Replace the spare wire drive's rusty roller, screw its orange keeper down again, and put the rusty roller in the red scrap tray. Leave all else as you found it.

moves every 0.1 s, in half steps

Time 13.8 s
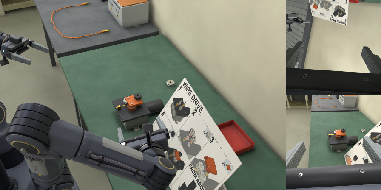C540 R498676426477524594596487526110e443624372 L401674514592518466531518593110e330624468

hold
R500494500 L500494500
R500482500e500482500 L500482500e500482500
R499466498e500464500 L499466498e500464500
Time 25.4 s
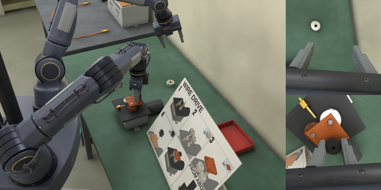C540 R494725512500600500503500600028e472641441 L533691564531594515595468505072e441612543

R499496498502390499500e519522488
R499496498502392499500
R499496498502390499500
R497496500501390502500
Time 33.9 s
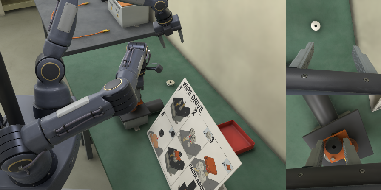C540 R494725512500600500499500400036e483657435 L533691564531594515595468505072e441612543

R498498497500586500500
R498498497500604500500e495488506
R497498500500608500500
R499498498500610500500
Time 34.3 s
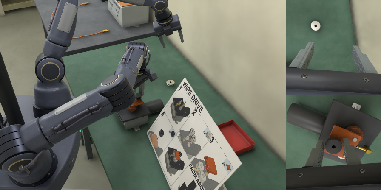C540 R494725512500600500430500429036e481653436 L533691564531594515595468505072e441612543

R498498497500608500500e494488505
R498498497500608500500
R498498497498610501500
R497498500500608500500
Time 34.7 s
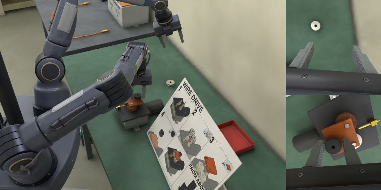C540 R494725512500600500400500502036e479650437 L533691564531594515595468505072e441612543

R497498500500610500500e490486507
R498498497500608500500
R500498497500610500500
R499498498500610500500
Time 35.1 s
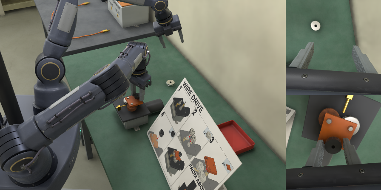C540 R495725512500600500433500574036e476646438 L533691564531594515595468505072e441612543

R496498498500608500500e489488508
R497498500500608500500
R498498497500610500500
R499498498500608500500
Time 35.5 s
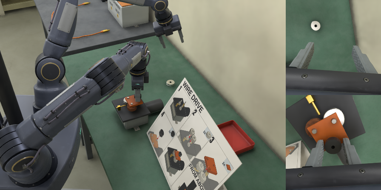C540 R494725512500600500507500600036e473642440 L533691564531594515595468505072e441612543

R499498498500608500500e487488510
R499498498500608500500
R498498497500608500500
R498498497500610500500
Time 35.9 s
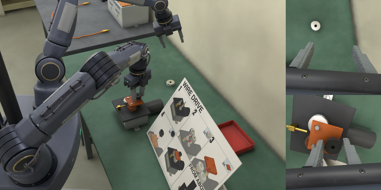C540 R494725512499600500577501564036e470638443 L533691564531594515595468505072e441612543

R496498498500610500500e482486513
R499498498499610498500
R499498498499600498500
R499498498502564499500
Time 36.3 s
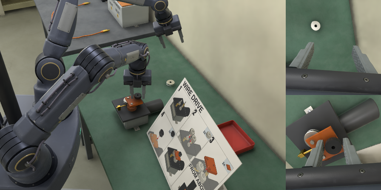C540 R494725512500600500600500494036e465635446 L533691564531594515595468505072e441612543

hold
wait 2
R496498498500500500465
hold
hold
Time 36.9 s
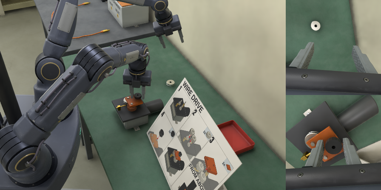C540 R494725512500600500599500489036e464634446 L533691564531594515595468505072e441612543

hold
hold
hold
R499500498500492500500
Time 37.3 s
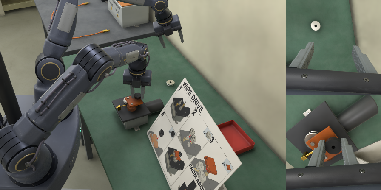C540 R494725512500600500599500490029e464634446 L533691564531594515595468505072e441612543

R499500498500454500500e515514494
R499500498500414500500
R499500498500394500500
R499498498500392500500
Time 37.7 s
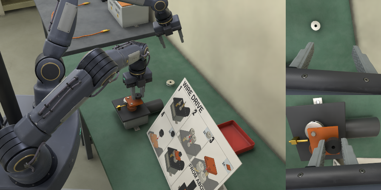C540 R494725512500600500586500551029e467637444 L533691564531594515595468505072e441612543

R499498498500392500500e522520486
R499498498500392500500
R499498498500390500500
R499498498500390500500
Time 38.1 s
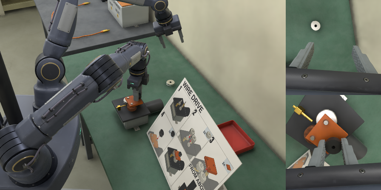C540 R494725512500600500524500597029e471640441 L533691564531594515595468505072e441612543

R499498498500392500500e520524487
R499498498500390500500
R499498498500392500500
R497498500501392502500
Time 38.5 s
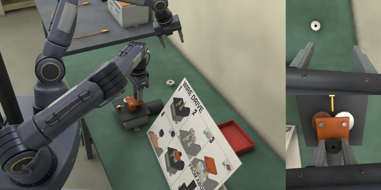C540 R494725512500600500445500584029e475644439 L533691564531594515595468505072e441612543

R497498500501390502500e516522491
R497498500501392502500
R497498500501392502500
R497498500501390502500e514524492
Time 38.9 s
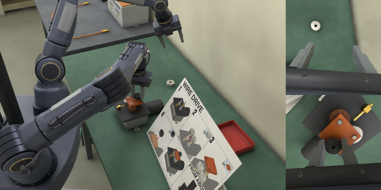C540 R494725512500600500402500517029e478648437 L533691564531594515595468505072e441612543

R497498500501392502500
R497498500501392502500
R497498500501392502500
R497498500501390502500e512524496
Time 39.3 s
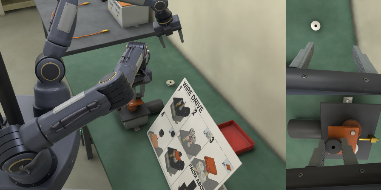C540 R495724512500600500414500449029e480651436 L533691564531594515595468505072e441612543

R497498500501392502500
R497498500501392502500
R497498500501390502500e509520498
R497498500500396500510
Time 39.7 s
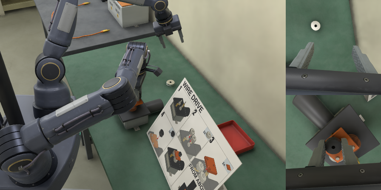C540 R495724512500600500487500401029e482655435 L533691564531594515595468505072e441612543

R497498500500434500507
hold
hold
R496498498500508500500
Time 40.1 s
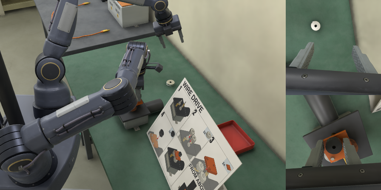C540 R495724512500600500505500400036e482656435 L533691564531594515595468505072e441612543

R496498498500544500500
R498498497500586500500e497494502
R498500497500606500500
R498500497500610500500
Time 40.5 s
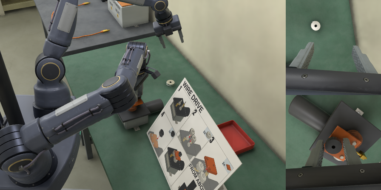C540 R494725512500600500446500416036e482655435 L533691564531594515595468505072e441612543

R497498500500610500500
R499496498500610500500e494490505
R499498498500608500500
R498500497500608500500
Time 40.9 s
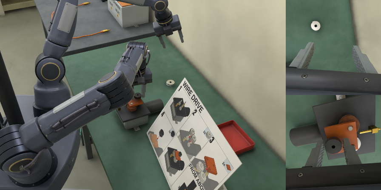C540 R495725512500600500402500481036e480651436 L533691564531594515595468505072e441612543

R498498497500610500500
R499498498500610500500e490486507
R499498498500610500500
R498498497500606500500
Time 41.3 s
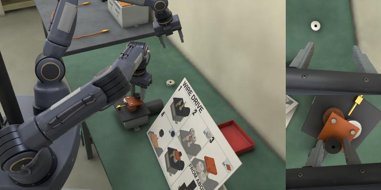C540 R495725512500600500419500559036e477647438 L533691564531594515595468505072e441612543

R496496498500608500500e489486506
R497498500500610500500
R499498498500610500500
R499498498500608500500
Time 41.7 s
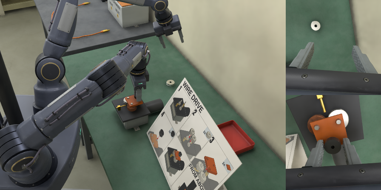C540 R494724512500600500487500599036e474643440 L533691564531594515595468505072e441612543

R498498497500610500500
R499498498502610499500e487486510
R499498498500606500500
R498498497500608500500
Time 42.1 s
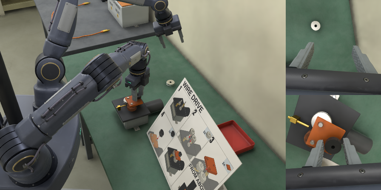C540 R495724512499600500555500584036e471639442 L533691564531594515595468505072e441612543

R496498498500608500500
R496498498500610500500e482488513
R499498498500608500500
R499498498500602500500
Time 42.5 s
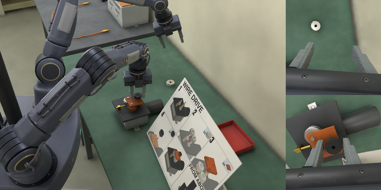C540 R494724512499600500600501508036e466636445 L533691564531594515595468505072e441612543

R499498498499562498500
hold
R498498497500504500500
hold
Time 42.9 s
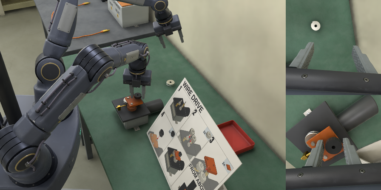C540 R494724512499600500599501489036e464635446 L533691564531594515595468505072e441612543

hold
R499500498502498499464
hold
R499498498500500500500
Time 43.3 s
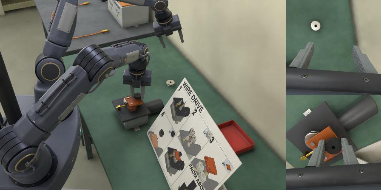C540 R494725512500600500599500490029e465635446 L533691564531594515595468505072e441612543

hold
R498498497500492500500
R498498497500454500500e514510492
R498498497500414500500
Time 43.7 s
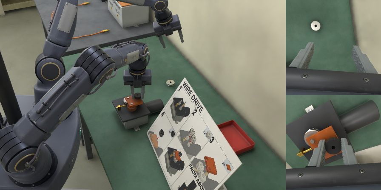C540 R494725512500600500599500512028e466635445 L533691564531594515595468505072e441612543

R498498497500396500500
R499498498500390500500
R499498498500392500500e522520486
R499498498500392500500
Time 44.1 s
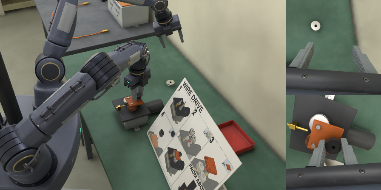C540 R494724512500600500559500580028e470639442 L533691564531594515595468505072e441612543

R499498498500394500500
R499498498502392499500e520520487
R499498498500392500500
R499498498500392500500
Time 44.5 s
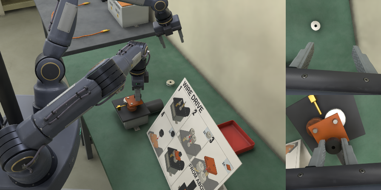C540 R494724512500600500493500600028e474642440 L533691564531594515595468505072e441612543

R499498498502390499500
R499498498500390500500e517524490
R498498501500392500500
R498496501501390502500
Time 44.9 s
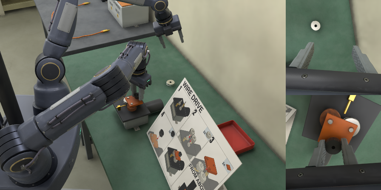C540 R494724512500600499417500556028e477646438 L533691564531594515595468505072e441612543

R498496501501392502500
R498496501503390500500e514522492
R498496501503392500500
R497496500501390502500
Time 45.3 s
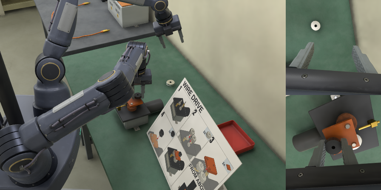C540 R495724512500600500403500478028e479650436 L533691564531594515595468505072e441612543

R497496500501390502500
R497496500501390502500e511522494
R497496500501390502500
R497496500501392502500
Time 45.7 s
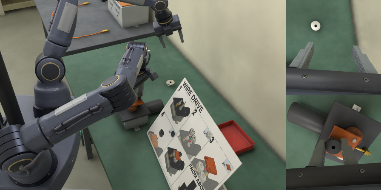C540 R495724512500600500441500420028e481654435 L533691564531594515595468505072e441612543

R496496501500390500500e507520500
R497498500500400500500
R497498500501438502500
R496496498501476502500
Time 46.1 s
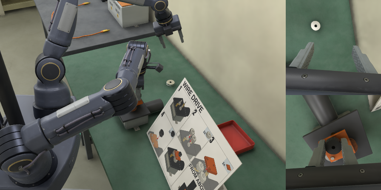C540 R495724512499600500505500400028e482657435 L533691564531594515595468505072e441612543

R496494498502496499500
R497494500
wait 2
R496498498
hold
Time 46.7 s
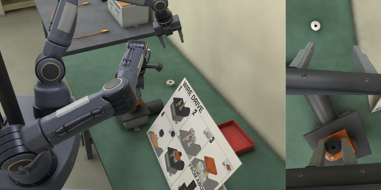C540 R495723512500600500506500400028e482656435 L533691564531594515595468505072e441612543

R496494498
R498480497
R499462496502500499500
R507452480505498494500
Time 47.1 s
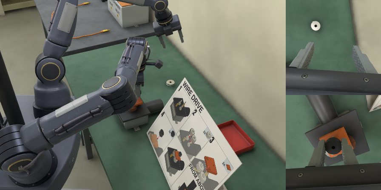C540 R495718512501600501506501400029e482654434 L533691564531594515595468505072e441612543

R517454460512496486500 L496498495502502499500
R523468433519494478500e512466396 L490504483503508500500
R522480412521492474500e509468371 L481510467504516502500
R516490394518492477500e498470364 L469518451505524504500
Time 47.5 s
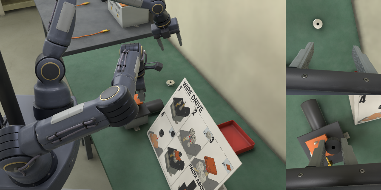C540 R500712496517597515512513402028e483646414 L531693560532594514595468497072e439611542

R508494390510494483500e486474374 L460522440508532504500
R507500385503496488500e477478382 L446530428512540506500
R507502385500500490500e470482393 L438536417513546508500
R504504392498502494500e466484408 L432536409513550508500
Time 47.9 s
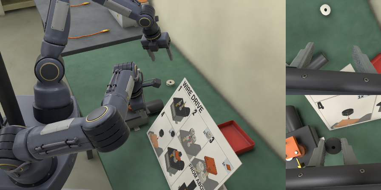C540 R501712472526595518515515402028e479641388 L520700544531594512590474465072e433608540

R500504406496502495500e467486425 L430536410513552508500
R497504425e470488443 L428540409514554509500
R496504448496502498500e479492461 L431538414514554509500
R497502462 L431538417516554511500
